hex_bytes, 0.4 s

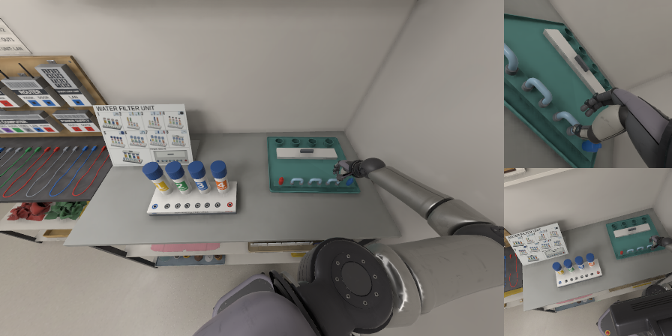R 375 601 431, 0 100 0, 2 0 100, 24, tips 13 21 104, 20 58 105, 5 58 105, -8 34 56. Base. Head -31 52. Camera 691, 0 78 62, 100 0 0

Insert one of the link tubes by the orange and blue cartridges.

7FE81291D800800800B18800800800800800800800800800800800800800800800800800
